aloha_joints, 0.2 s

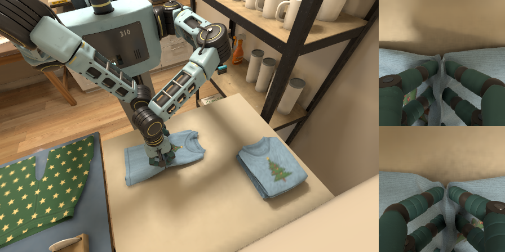R joints 132 -11 -141 111 -46 32 172, 352 -2 51, 0 0 -100, 11 99 0, 2, tips 19 -4 131, 19 14 131, -19 19 129, -19 0 130. L joints 93 10 -110 86 -85 71 -22, 452 -13 51, 0 0 -100, -11 -99 0, 2, tips 19 8 130, 19 -10 131, -19 -12 132, -19 6 131. Torso joints 652. Base. Camera 797 -22 643, -58 22 -78, 43 90 -7
[1.631, 0.176, -1.912, 1.500, -1.488, 1.244, -0.377, 0.02, 0.019, 0.008, 0.130, 0.019, -0.010, 0.131, -0.019, -0.012, 0.132, -0.019, 0.006, 0.131, 2.298, -0.185, -2.464, 1.942, -0.798, 0.550, 2.996, 0.02, 0.019, -0.004, 0.131, 0.019, 0.014, 0.131, -0.019, 0.019, 0.129, -0.019, 0.000, 0.130, 0.652, 0.000, 0.000, 0.000]

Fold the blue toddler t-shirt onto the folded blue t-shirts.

[1.679, 0.192, -1.874, 1.522, -1.449, 1.294, -0.380, 0.00, 0.019, -0.019, 0.112, 0.019, 0.031, 0.099, -0.019, 0.031, 0.099, -0.019, -0.034, 0.097, 2.361, -0.127, -2.412, 1.968, -0.764, 0.622, 2.970, 0.00, 0.018, 0.025, 0.111, 0.019, -0.029, 0.100, -0.019, -0.019, 0.106, -0.019, 0.034, 0.098, 0.652, 0.000, 0.000, 0.000]
